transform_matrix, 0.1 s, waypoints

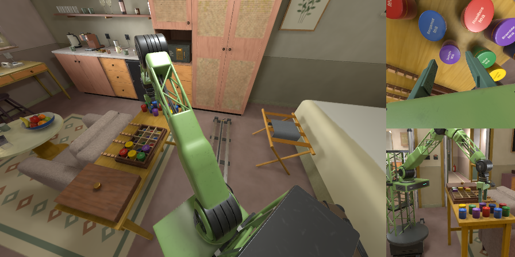R 985 -133 78, 0 0 -100, -8 -100 0, 64. Base. Camera 6 147 754, 58 -42 -70, -59 -81 0
matrix: 0.997 -0.082 0.001 0.985 -0.082 -0.997 -0.002 -0.133 0.001 0.002 -1.000 0.078; gripper: 0.064
base: 0.000 0.000 0.000

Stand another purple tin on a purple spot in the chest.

matrix: 0.997 -0.081 0.000 0.985 -0.081 -0.997 0.003 -0.132 0.000 -0.003 -1.000 0.060
